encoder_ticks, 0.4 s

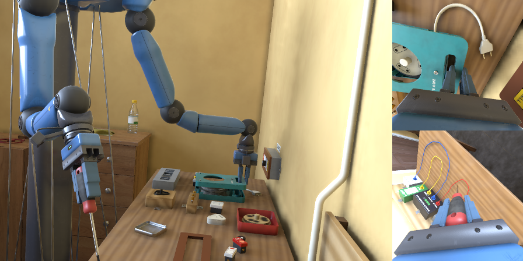R joints 20 0 114 0 -79 -98, 520 -376 222, 54 -20 -82, -81 14 -57, 33. L joints 44 18 70 0 -88 -100, 416 540 72, 1 0 -100, 83 56 1, 16. Torso joints 830. Base. Camera 1152 -934 489, -55 82 -14, 82 57 9
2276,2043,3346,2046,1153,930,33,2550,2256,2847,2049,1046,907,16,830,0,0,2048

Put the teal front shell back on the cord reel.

2276,2042,3347,2046,1153,930,0,2551,2269,2795,2051,1076,907,0,830,0,0,2048
